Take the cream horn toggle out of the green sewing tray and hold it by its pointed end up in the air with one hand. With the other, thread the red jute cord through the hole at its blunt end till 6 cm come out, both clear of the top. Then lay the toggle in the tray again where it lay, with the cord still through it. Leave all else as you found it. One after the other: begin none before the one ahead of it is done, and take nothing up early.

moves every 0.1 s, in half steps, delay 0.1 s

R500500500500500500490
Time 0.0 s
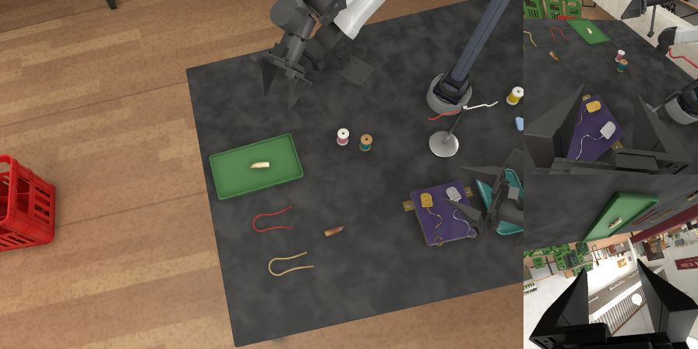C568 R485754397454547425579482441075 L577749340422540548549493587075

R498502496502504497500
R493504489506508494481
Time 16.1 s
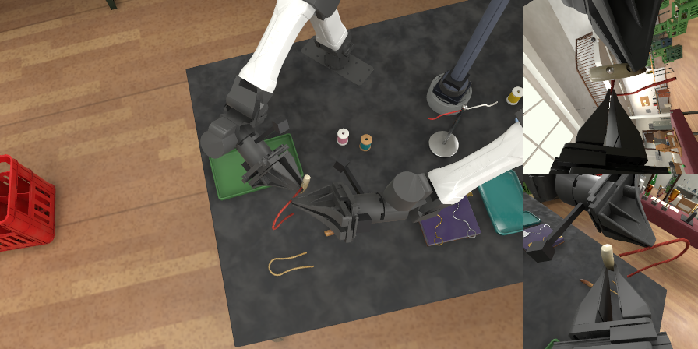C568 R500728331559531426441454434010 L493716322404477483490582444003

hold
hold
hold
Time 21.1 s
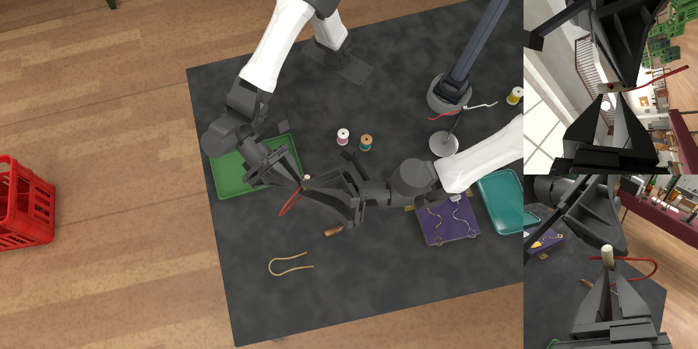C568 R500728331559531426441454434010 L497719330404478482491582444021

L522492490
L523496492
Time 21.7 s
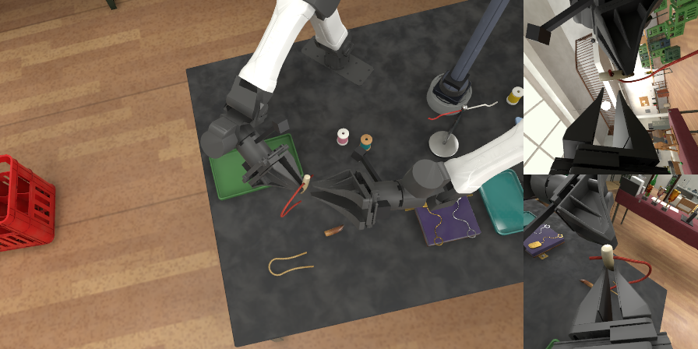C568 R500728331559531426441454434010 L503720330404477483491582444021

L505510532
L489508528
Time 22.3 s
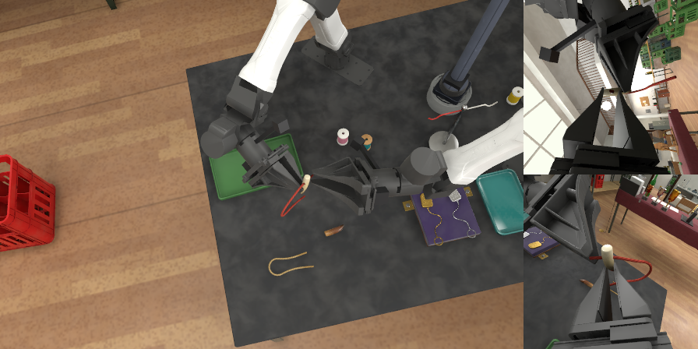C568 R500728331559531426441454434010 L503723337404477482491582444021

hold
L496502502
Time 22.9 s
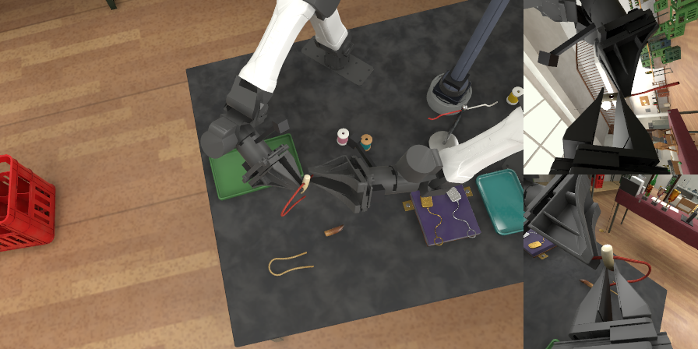C568 R500728331559531426441454434010 L502723338404477482491582444021

hold
hold
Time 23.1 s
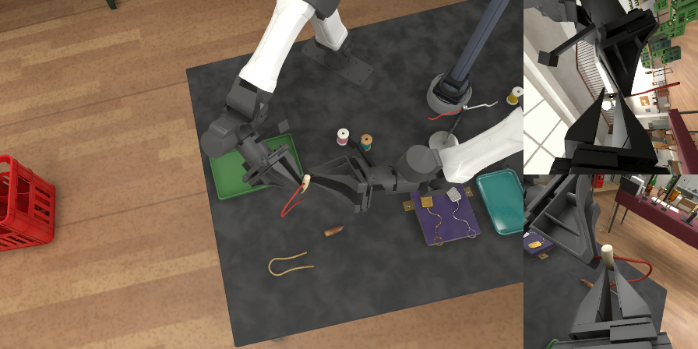C568 R500728331559531426441454434010 L502723338404477482491582444008

L497498501500500500497
L497498501
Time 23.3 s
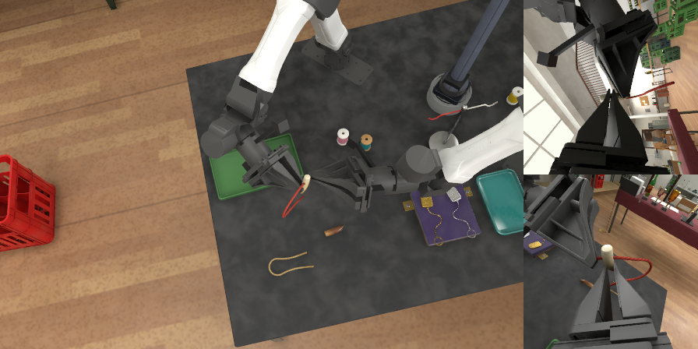C568 R500728331559531426441454434010 L502724338404477482491582444003

L498500503500500500506
hold
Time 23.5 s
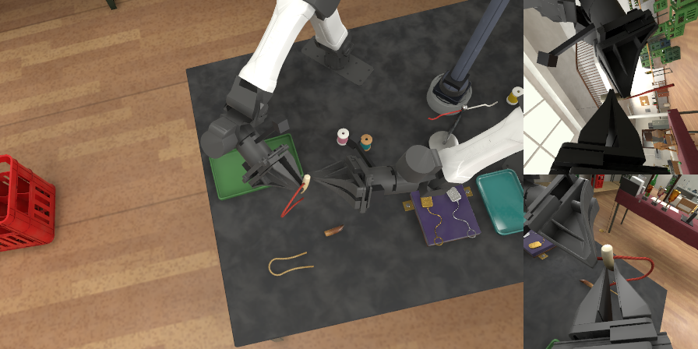C568 R500728331559531426441454434010 L501723338404477482491582444000

L499500502
R500500500500500500500 L500500500
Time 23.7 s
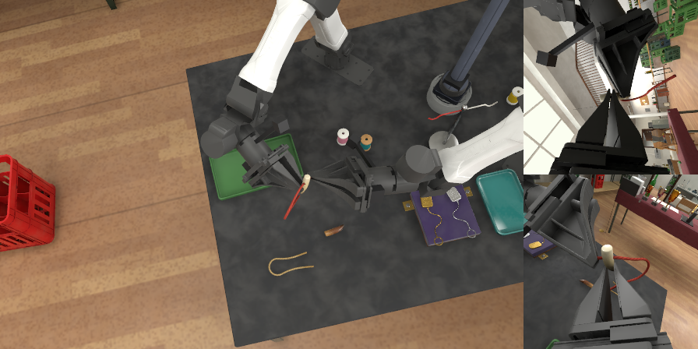C568 R500728331559531426441454434010 L501723338404477482491582444003

L504500505
L508502514
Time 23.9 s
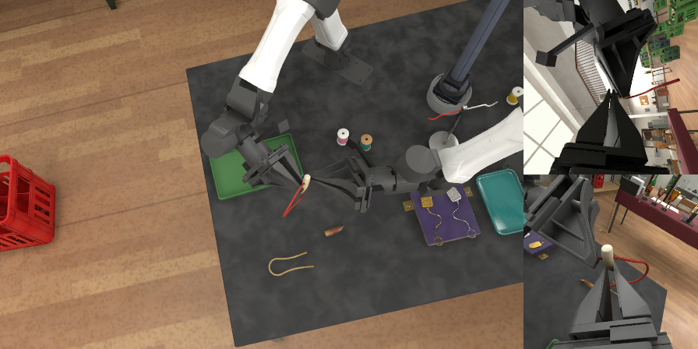C568 R499728331559531426441454434010 L501723337404477481492582444003

L515508518
L521510523499500502500
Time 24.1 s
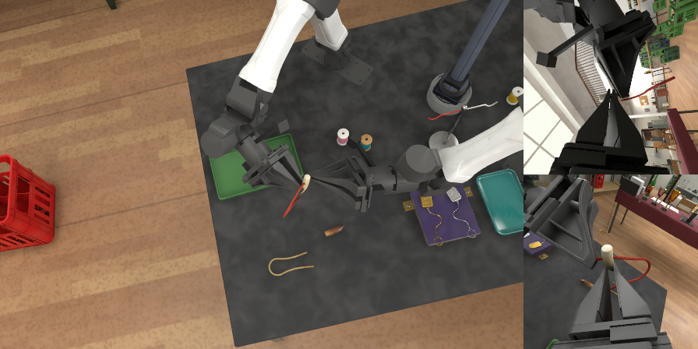C568 R500728331559531426441454434010 L502724339404478482492582444003

L526510531
L530510533
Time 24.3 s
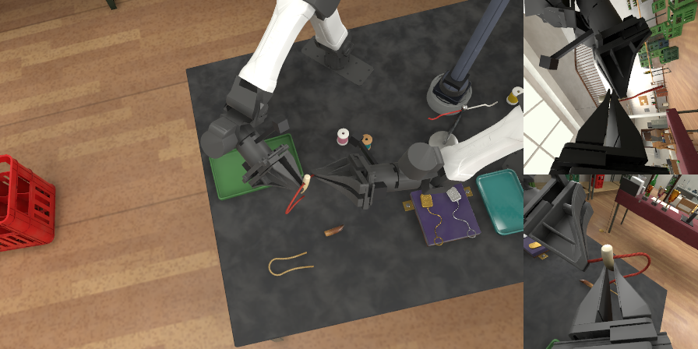C568 R500728331559531426441454434010 L504726341404478482492582444003

L530510536
L530512536
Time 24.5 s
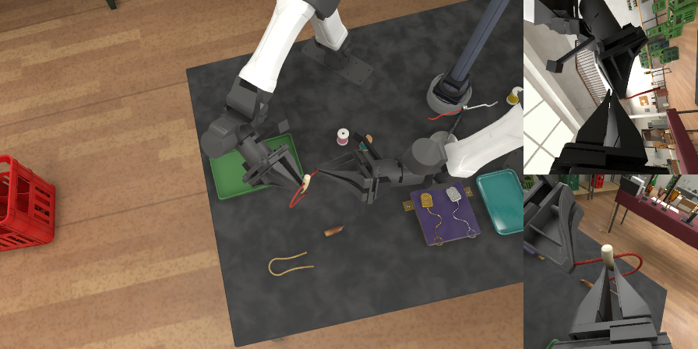C568 R500728331559531426441454434010 L506727344404478482491582444003

L526510531
L521508523
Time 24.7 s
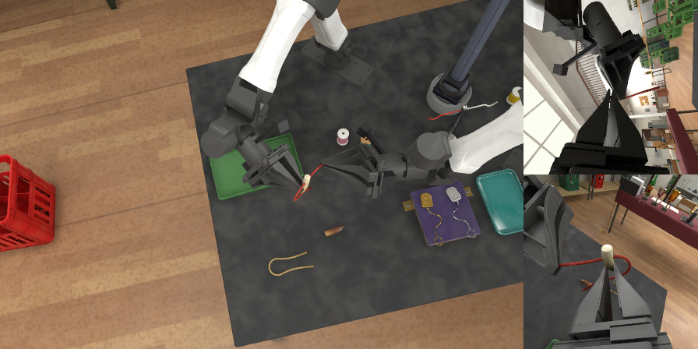C568 R500728331559531426441454434010 L509729348404477482491582444003

L514502515
hold
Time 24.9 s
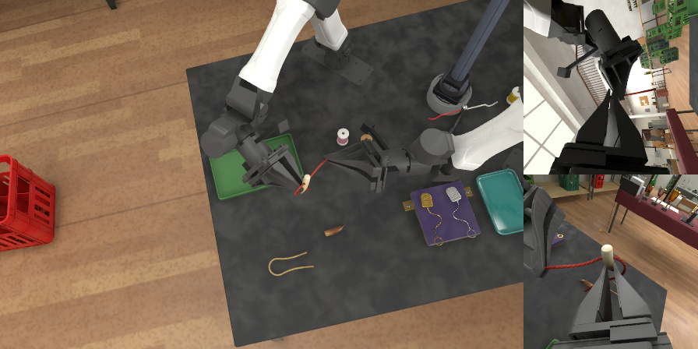C568 R500728331559531426441454434010 L511730350404477482491582444003

hold
hold
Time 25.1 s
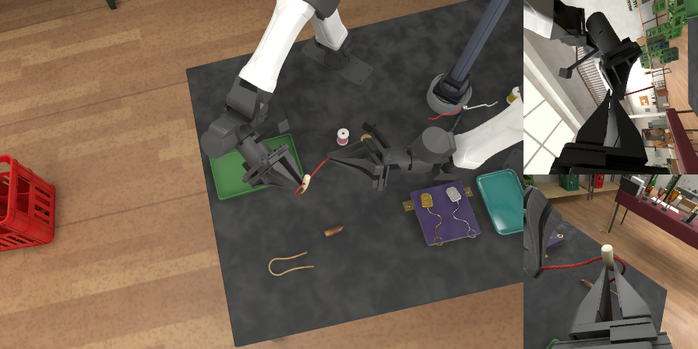C568 R500728331559531426441454434010 L512730351404477482491582444003

hold
L502494501499500502522
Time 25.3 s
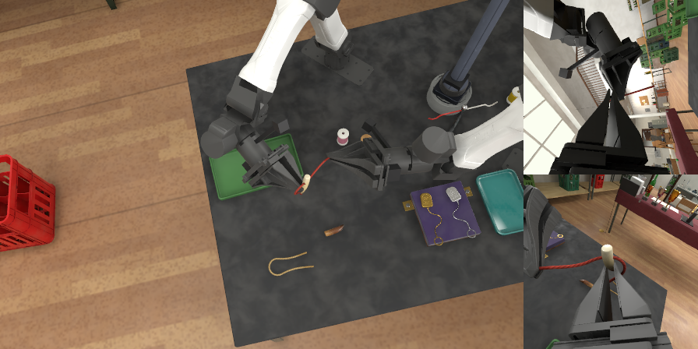C568 R500728331559531426441454434010 L512730351404478482491582444003

hold
L502494504
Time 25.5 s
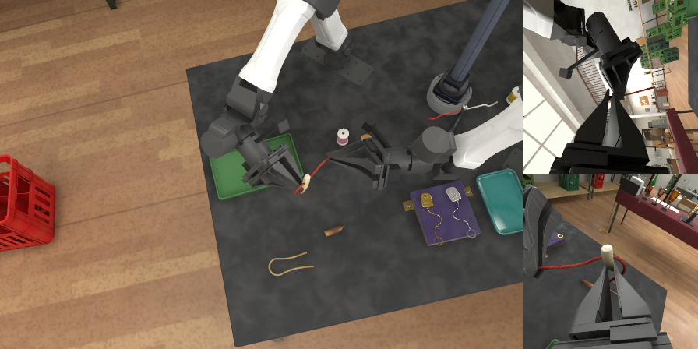C568 R500728331559531426441454434010 L512731351404478482492582443017

hold
L504494500
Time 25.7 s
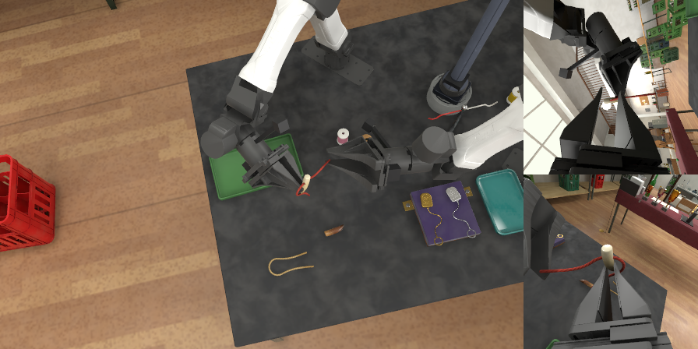C568 R500728331559531426441454434010 L512731351404477482491582443025

L508494498
R502500501502500501500 L517494494
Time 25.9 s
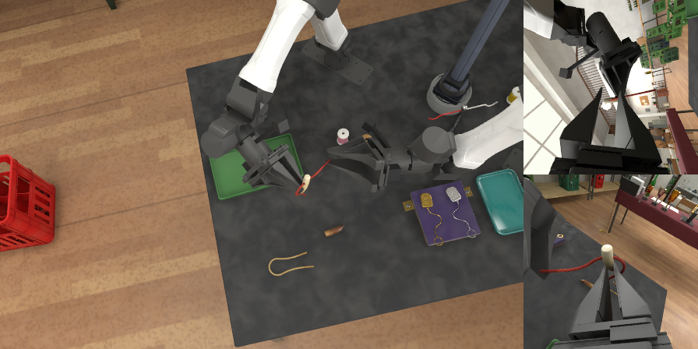C568 R500728331559531426441454434010 L512730351404477482492582443025

R499504506503498506500 L529490485
R497508514508496514500 L542482471
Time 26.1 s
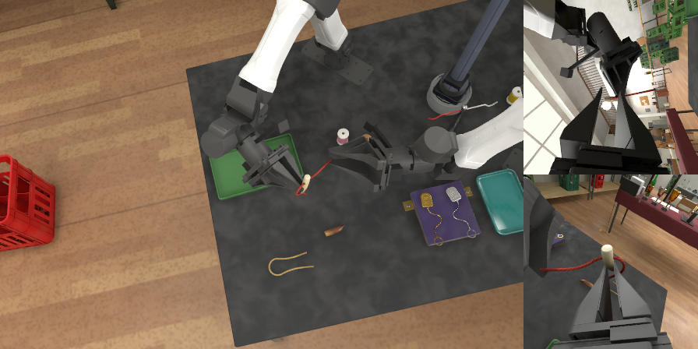C568 R500728332559531426441454433010 L513730350404477482491582443025

R498512524514490524500 L549474461
R495520536520488534500 L549470461
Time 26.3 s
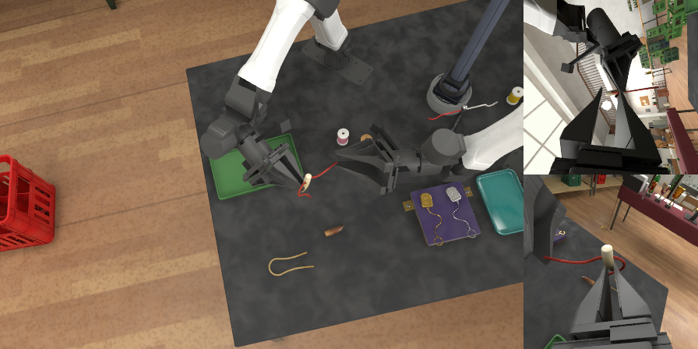C568 R500729333559536428444454431010 L517729348404477482491582443025

R491528548525486542500 L541476468
R491532557531484547500 L530484476
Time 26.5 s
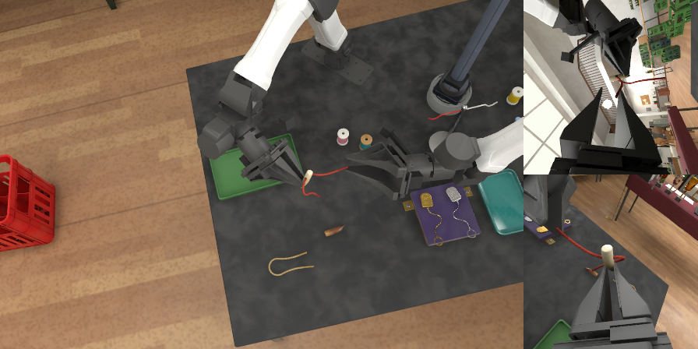C568 R499730336557546432452452426010 L522726344405476482491582443025

R490534559531482550500 L517494487501500498500
R489532560530480552500
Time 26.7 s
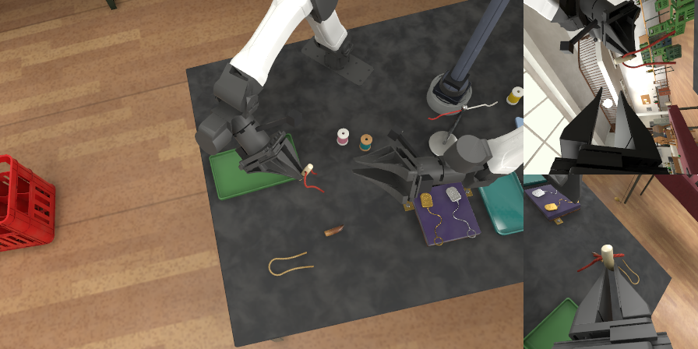C568 R499734342552562441464453419010 L525724341405476482490582443025

R485532563532482553500
R488526562530482552500
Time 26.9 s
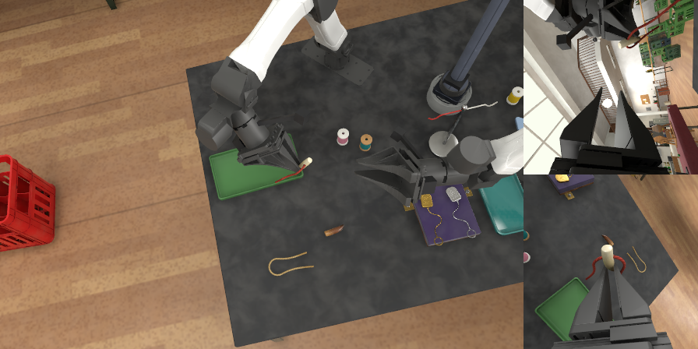C568 R497738347543576452477457413010 L526724340405477481491582443025

R491524561529480553500
R488526558529480553500
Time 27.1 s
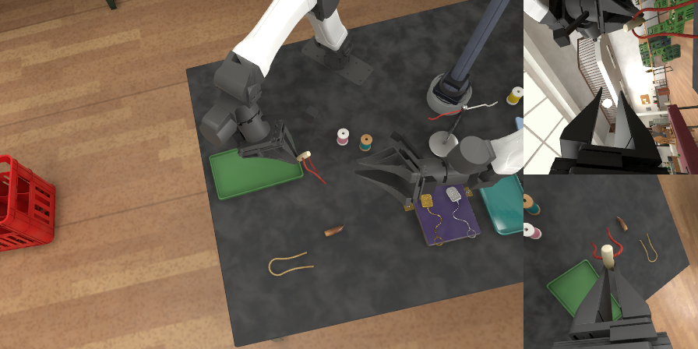C568 R496741354532587463489464407010 L526724340405477481491582443025

R485528556529482551500
R478534552526486547500
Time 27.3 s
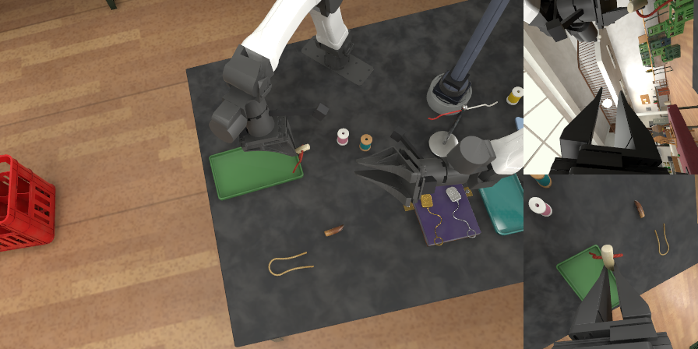C568 R495743359517595474502473404010 L526724340405477481491582443025

R468540540519490543500
R456548525513492537500
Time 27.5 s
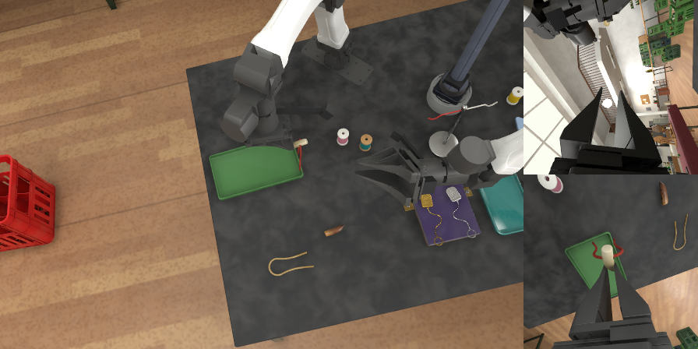C568 R493747364502599484511483402010 L526724340405477481491582443025

R443554511506494533500
R440560500501496531500
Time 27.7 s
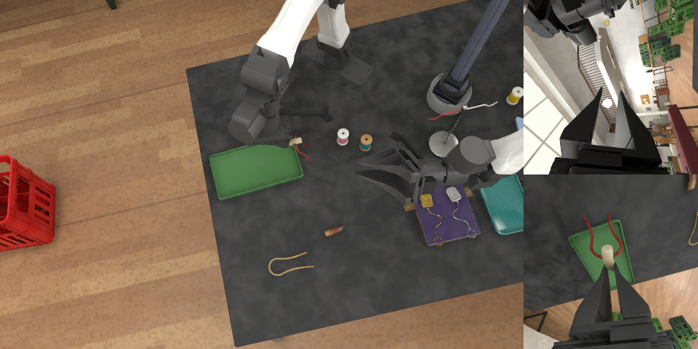C568 R488752367489599488515490402010 L526724340405477481491582443025

R441562499499498527500
R445564499498500524500
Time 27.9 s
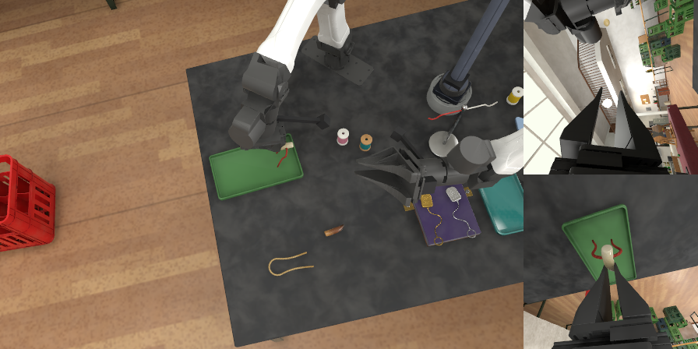C568 R482758367479597489517493402010 L526724340405477481491582443025

R450564499499500522500
R459566500499500518500
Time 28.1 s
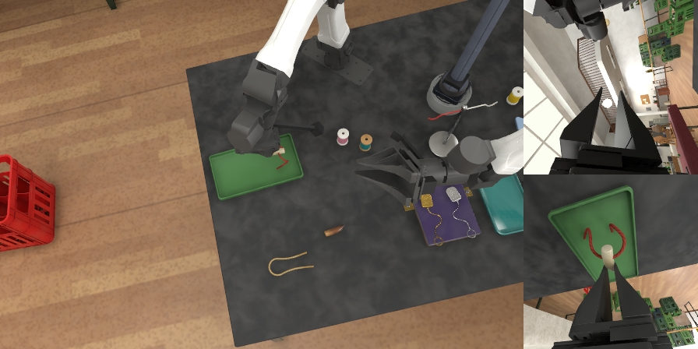C568 R477764367470595488518493402010 L526724340405477481491582443025

R465562501501500514500
R471554502501500510500
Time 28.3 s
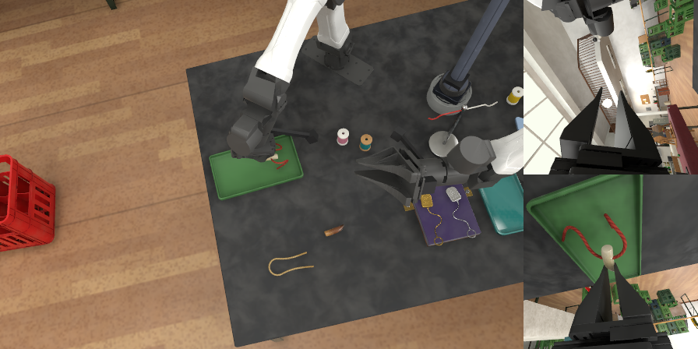C568 R472770366464592487519493402010 L526724340405477481491582443025

R477540501
R483528502501500503500
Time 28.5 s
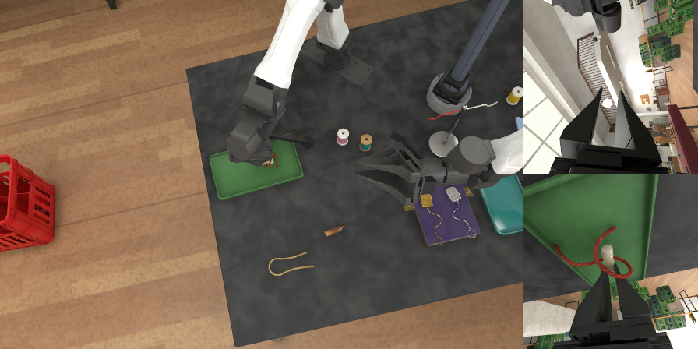C568 R470775366460591487519494402010 L526724340405477481491582443025

R487516502
R494512503
